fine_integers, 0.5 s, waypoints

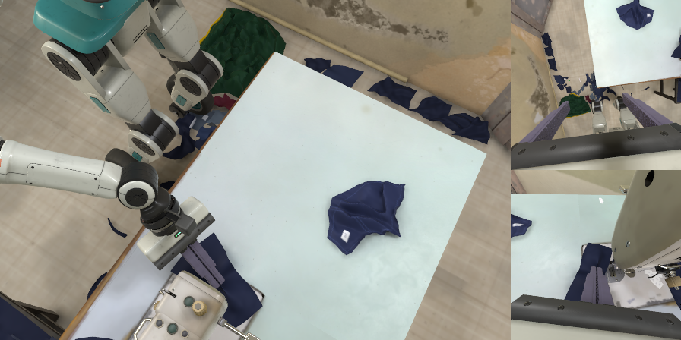R 581 -448 788, 60 -15 -79, -25 -97 0, 2. L 440 100 1111, 0 0 -100, 0 -100 0, 128. Camera 730 -543 1677, -21 34 -92, 86 52 0
58058,-44757,78782,28748,-3689,9894,199,43996,10020,111106,31413,2,-5,12800

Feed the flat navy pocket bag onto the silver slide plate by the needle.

58059,-44754,78380,28730,-3708,9915,2399,43987,10030,111107,31413,2,-7,12800
